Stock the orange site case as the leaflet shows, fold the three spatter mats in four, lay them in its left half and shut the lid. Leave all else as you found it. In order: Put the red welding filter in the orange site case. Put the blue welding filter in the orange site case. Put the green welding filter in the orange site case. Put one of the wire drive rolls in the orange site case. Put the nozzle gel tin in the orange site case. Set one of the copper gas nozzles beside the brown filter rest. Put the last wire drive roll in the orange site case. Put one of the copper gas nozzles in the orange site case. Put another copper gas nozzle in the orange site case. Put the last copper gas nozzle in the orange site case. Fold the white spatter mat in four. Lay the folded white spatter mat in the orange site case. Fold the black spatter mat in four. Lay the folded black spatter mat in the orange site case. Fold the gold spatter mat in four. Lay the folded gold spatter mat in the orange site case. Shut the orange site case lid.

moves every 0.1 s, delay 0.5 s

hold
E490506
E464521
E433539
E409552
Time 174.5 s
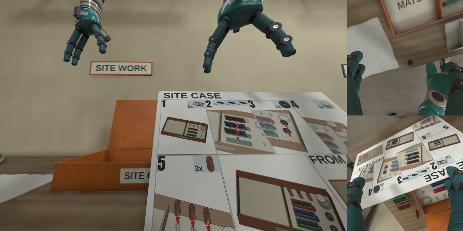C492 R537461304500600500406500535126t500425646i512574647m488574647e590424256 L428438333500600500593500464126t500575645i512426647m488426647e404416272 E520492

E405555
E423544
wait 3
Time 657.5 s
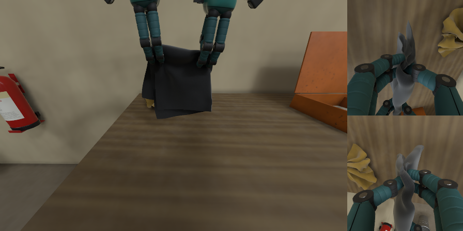C528 R519502327493597524501524403000t500492642i512510644m488510645e587446276 L489500328509597524499476597000t500505642i512492645m488492645e417446279 E500528

R506493503 L507493503
R511488505 L511488504
R514486506 L514486506
R513486506 L514486506
R511488505 L511488505
R508491504 L507491504
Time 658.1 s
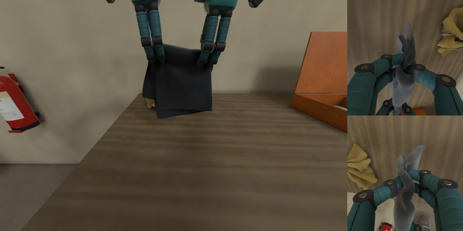C528 R520502328493597524501524403000t500492642i512510644m488510645e588446276 L490500328509597524499476597000t500505642i512492645m488492645e418446279 E500528

R506494503 L506494502501500500500
L503497501
R501499500
hold
hold
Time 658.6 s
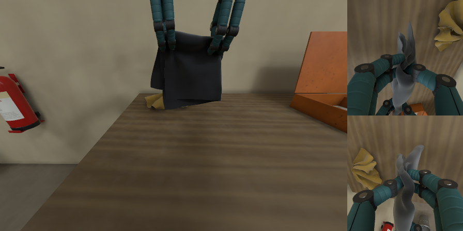C528 R526495330493597524500524403000t500492642i512510644m488510645e590444274 L496493331509597524499476597000t500505642i512492645m488492645e425443280 E500528

hold
hold
hold
hold
hold
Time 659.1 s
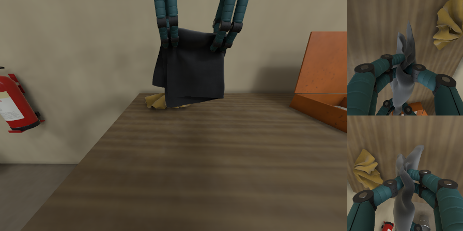C528 R528493331493597524500524403000t500492642i512510644m488510645e591443273 L498491331509597524500476597000t500505642i512492645m488492645e427442280 E500528

hold
B500498500
B501496500
B501495500
B501493500
B502491500
B502489500
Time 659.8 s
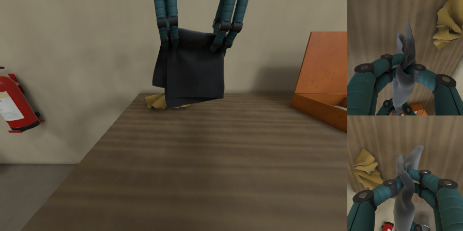C528 R528494331493597524500524403000t500492642i512510644m488510645e591443273 L498491331509597524499476597000t500505642i512492645m488492645e427442280 E500528

B502487500
B503485500
B503483500
B503482500
B504480500
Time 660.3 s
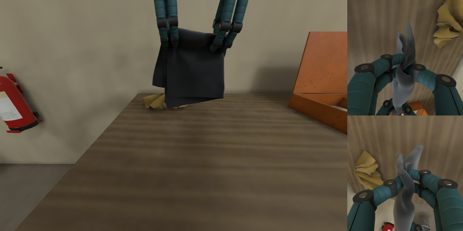C528 R528494331493597524500524403000t500492642i512510644m488510645e591444273 L498491331509597524499476597000t500505642i512492645m488492645e427443280 E500528

B504478500
B504477500
B504476500
B505474500
B505472501
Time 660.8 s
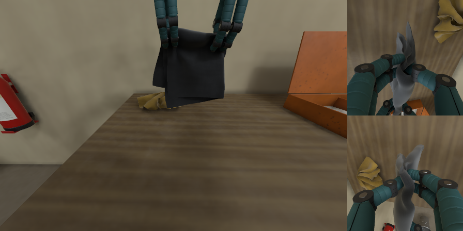C528 R528494331493597524500524403000t500492642i512510644m488510645e591443273 L498491331509597524499476597000t500505642i512492645m488492645e427443280 E500528

B505471501
B506469500
B506468500
B506467500
B506466500
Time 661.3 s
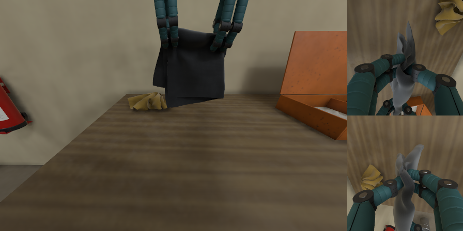C528 R528493331493597524500524403000t500492642i512510644m488510645e591444273 L498491331509597524499476597000t500505642i512492645m488492645e427443280 E500528

B506465500
B506464500
B507464500
B507463500
L500500501 B507462500
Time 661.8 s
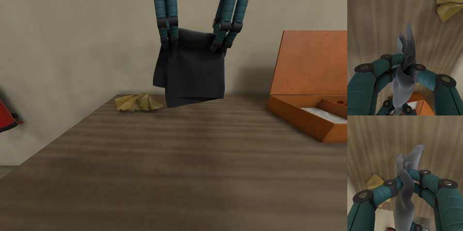C528 R528494331493597524500524403000t500492642i512510644m488510645e591443273 L498491331509597524499476597000t500505642i512492645m488492645e427443280 E500528

B507461500
B507460500
B507460501
B508460501
B508459500
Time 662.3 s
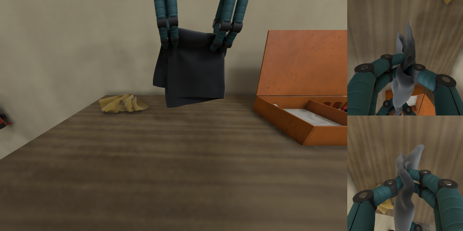C528 R528494331493597524500524403000t500492642i512510644m488510645e591443273 L498491331509597524499476597000t500505642i512492645m488492645e427442280 E500528

B507459500
B507459500
B507459500
B508459500
B508460500
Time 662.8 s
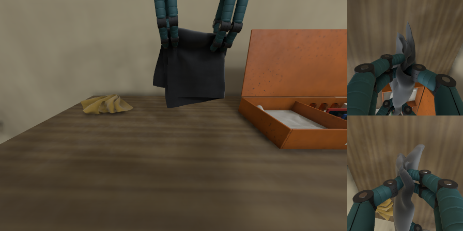C528 R528494331493597524500524403000t500492642i512510644m488510645e591444273 L498491331509597524499476597000t500505642i512492645m488492645e427443280 E500528

B507460500
B507460500
B507460501
B507461501
B507462500
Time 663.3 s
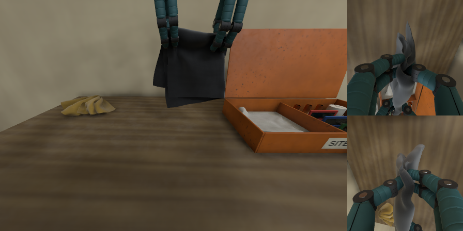C528 R528493331493597524500524403000t500492642i512510644m488510645e591444273 L498491331509597524499475597000t500505642i512492645m488492645e427443280 E500528

B507462500
B507463500
B507464500
B506465500
B506466500
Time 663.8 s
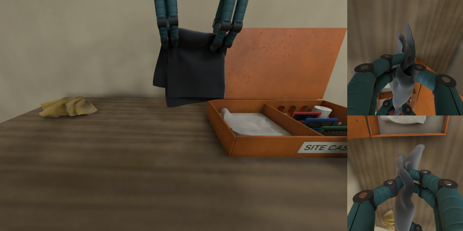C528 R528493331493597524500524403000t500492642i512510644m488510645e591443273 L498491331509597524500476597000t500505642i512492645m488492645e427442280 E500528

B506467500
B506468500
B505469500
B505471500
B505473500
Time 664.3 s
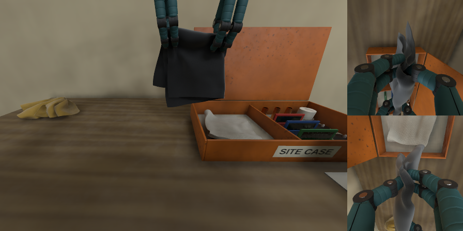C528 R528494331493597524500524403000t500492642i512510644m488510645e591443273 L498491331509597524499476597000t500505642i512492645m488492645e427442280 E500528

B505474501
B505475501
B504476500
B504478500
B504480500
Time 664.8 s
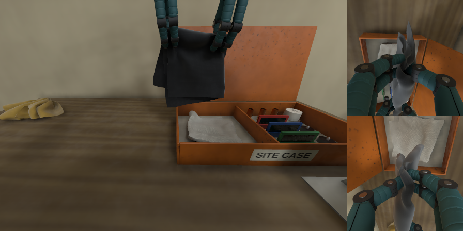C528 R528494331493597524500524403000t500492642i512510644m488510645e591443273 L498491331509597524499476597000t500505642i512492645m488492645e427443280 E500528

B503482500
B503484500
B503485500
B502487500
B502489500
